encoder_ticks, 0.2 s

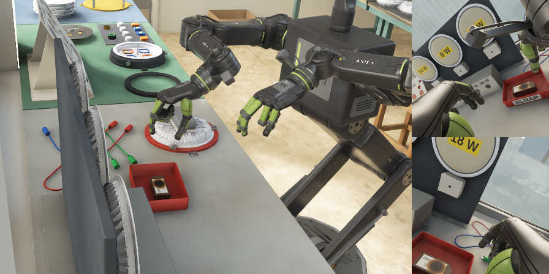R joints 95 8 -88 82 41 -84 100, 618 42 930, 34 16 -93, 90 -35 26, 31, tips 14 15 124, 15 79 125, 7 43 74, -10 40 66, -22 39 60. L joints 134 57 -118 133 58 -69 87, 469 197 977, 32 -2 -95, -95 -5 -32, 66, tips 15 -6 124, 24 -87 126, 6 -88 125, -10 -40 66, -21 -40 59. Torso joints 274. Base. Camera 1220 1029 1556, -52 -71 -48, -83 55 8
3126,2139,1052,2984,2509,1087,3188,31,14,15,124,15,79,125,7,43,74,-10,40,66,-22,39,60,3571,2693,711,3558,2704,1261,3037,66,15,-6,124,24,-87,126,6,-88,125,-10,-40,66,-21,-40,59,274,0,0,2048

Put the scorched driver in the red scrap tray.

3129,2139,1050,2990,2504,1077,3192,32,14,15,124,15,79,125,7,43,74,-10,40,65,-21,39,60,3571,2693,711,3558,2705,1261,3037,66,15,-6,124,24,-87,126,6,-88,125,-10,-40,66,-22,-40,59,274,0,0,2048
